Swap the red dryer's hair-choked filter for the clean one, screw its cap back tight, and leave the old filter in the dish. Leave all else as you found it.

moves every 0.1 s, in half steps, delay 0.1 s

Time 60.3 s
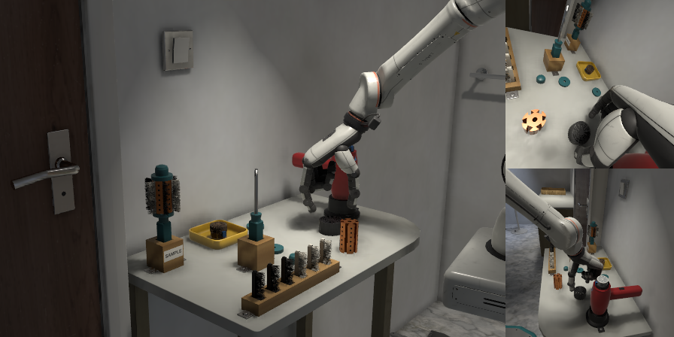C515 R548615608514599498402514513048t522519676i521614678m509562605r486557594l470556584e631487550

R500508500
R500520500t500503500i500497500
R500532500t500504500r500500499
R502538500t500510499i501491499m500500497r500500497l501500498
R502536500t500501500i500499500m500500501r499500500l501500500
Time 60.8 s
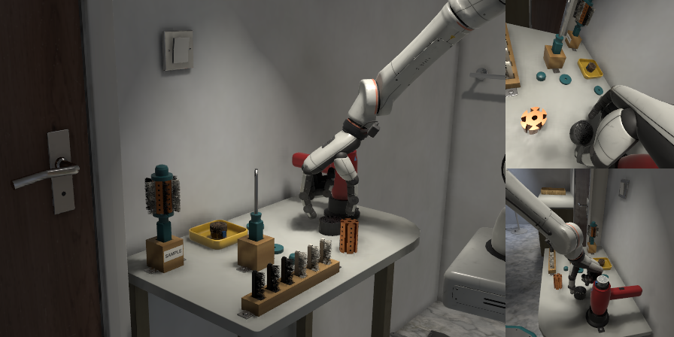C515 R548621608514599498402514513042t522523676i522610678m509562605r486557593l470556584e628488553

R502530500t500506500i500493500m500500498r499500498l500500498
R502520500t500500501i500499501m500500502r500500502l500500501
R502510500t500504500i500495500r500500501
Rt500504500i500495500
Rt500505500
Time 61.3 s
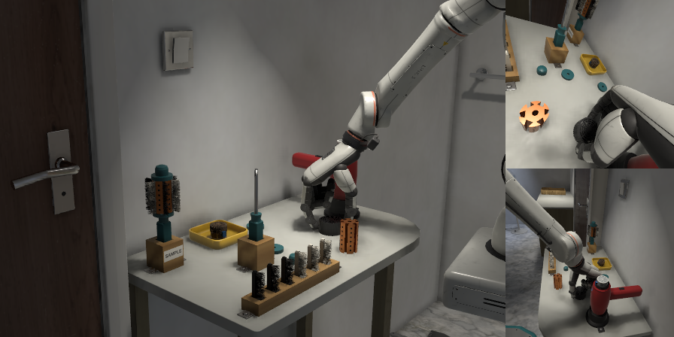C515 R548626608514599498402514513035t522527677i522605678m509562605r486557594l470556584e626489556

Rt500504500
Rt501511498i501489498m500500497r500501497l501500498
Rt501518496i502482496m500500495r500500496l501500496
Rt501520496i502480496r500500496
Rt501520496i502479495m500500495r500500496l501501496
Ri502479496m500500496r500500496l501501496
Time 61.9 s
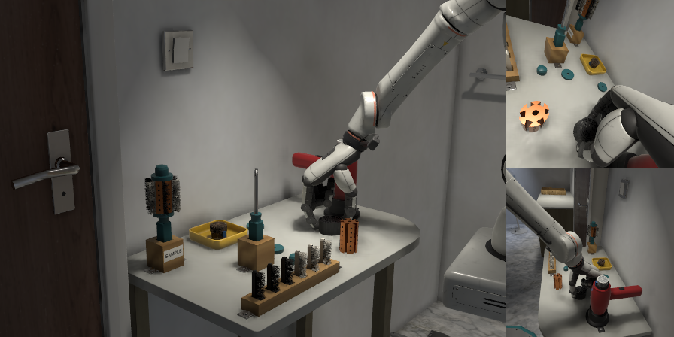C515 R548626608514599498402514514032t522530676i522604678m509562600r486557589l470556580e626489556

Rm500500496r500501496
R500494500m500500496r500501496l500501497
R500486500m500500496r500501496l500501497
R500470500m500500496r500501496l500501497
R502450500m501500496r499501496l500501497
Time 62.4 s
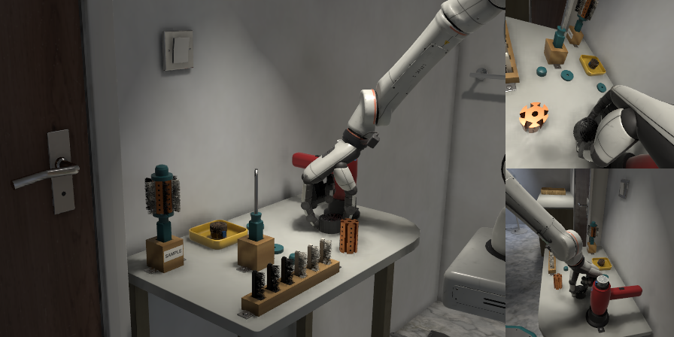C515 R548623608514599499402514514032t522530676i521603678m509562593r486558583l470558575e627488554

R503424504
R503402508m500501497r499502498l500501498
R504392513
R507394519498498498500m500502499r500502499
R511394529498494498500
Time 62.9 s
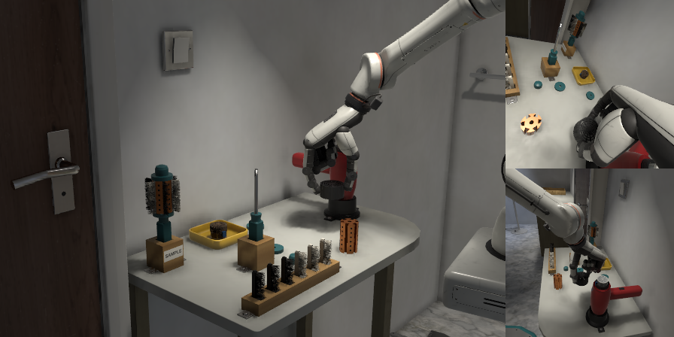C515 R549598610513599499402513513032t522530676i521603678m509563589r486560580l469559572e637486544

R515398538500494498500
R521408553500492500500
R527420564498490500500
R532438580498488498500
R533462588500488498500
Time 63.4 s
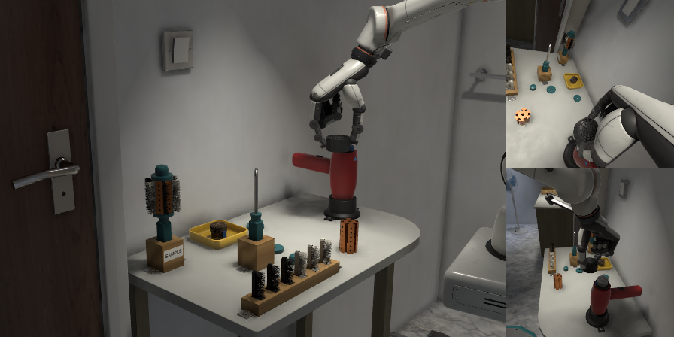C515 R555574626513599500401513504033t522530676i521603678m509564589r486560580l469559572e637486546

R532488580500488498500
R527506562500488500500
R516514534
R506510513
R502504502
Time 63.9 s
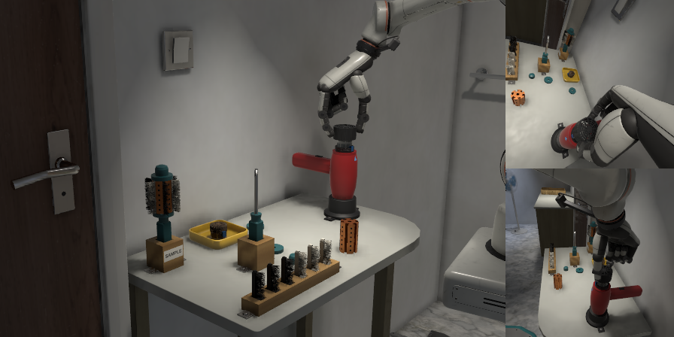C515 R560575639513599501401513497033t522530676i521603678m509564589r486560580l469559572e632488556

hold
hold
hold
R500504498
R500510498
R500516500498500502500
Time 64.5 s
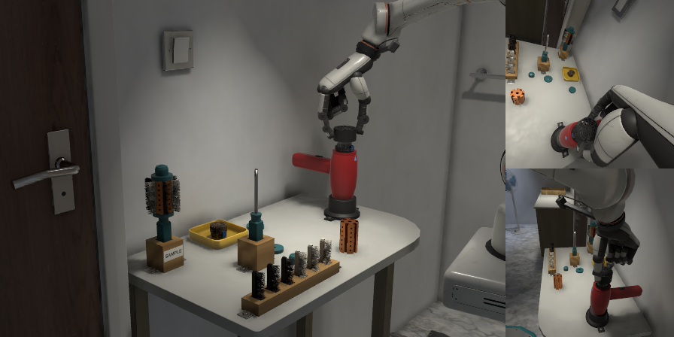C515 R560576639513599501401513497033t522530676i521603678m509564589r486560580l469559572e632488556

R502516500
R502516500
R502512498
R502510498500508500500
R502508500500518500500
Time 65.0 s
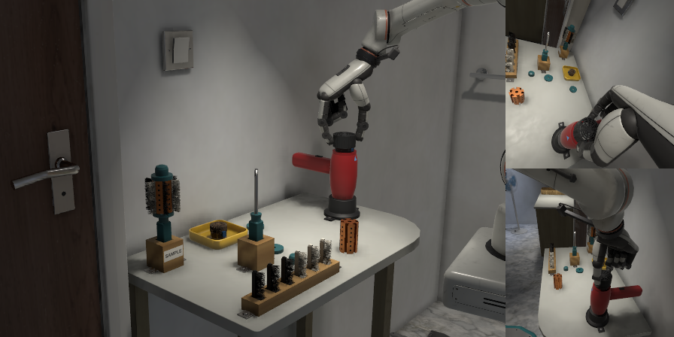C515 R560580639512599500401512499033t521530676i521603678m509564589r486560580l469559572e632488557

R502510500502532500500
R502510502502548500500
R502502500502556500500
R502500502502558500500
R502500502502556500500
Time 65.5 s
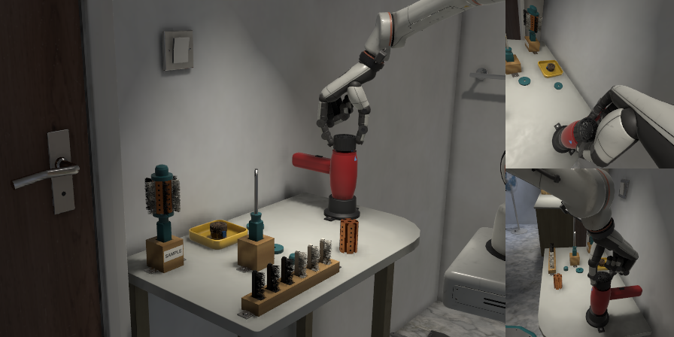C515 R560581640511599495410512542033t522529676i521603678m509564589r486560580l469559572e636487549

R502500500502554500500
R502500500502554498500
R502500500502554498500
R502500500502552498500
R502500500500552498500
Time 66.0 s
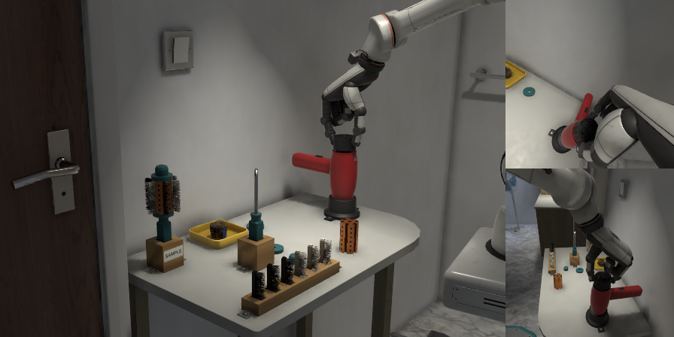C515 R560581640507599490443512581033t522529676i521603678m509564589r486560580l469559572e639486543

R502500500500554498500
R502500500502558498500
R504500499500560498500
R504500499499560496500
R504500499499570496500
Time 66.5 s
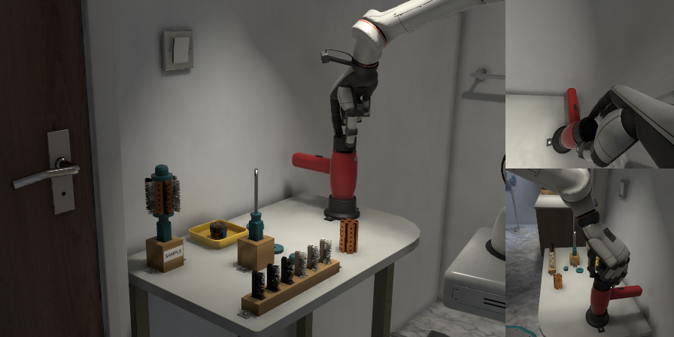C515 R561581640500599488494512599033t522529676i521603678m509564589r486560580l469559572e637486544

R504500499499584496500
R504500499498594498500
R504500497498604498500t500520496
R504500497497612496500
R504500497497614496500
